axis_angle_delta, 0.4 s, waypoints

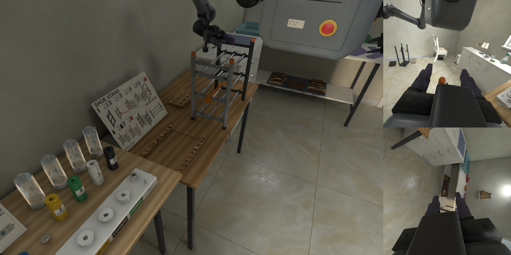R 520 -252 468, 67 55 -50, 37 34 87, 40. L 95 354 498, -41 -91 -9, -91 41 0, 70. Base. Camera -944 -87 862, 67 41 -62, 52 -85 0

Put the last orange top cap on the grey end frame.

right position: 0.0 0.0 0.0
left position: 1.3 1.4 4.4; rotation: -0.39 -0.14 -0.91 1.5
base: 0.0 0.0 0.0
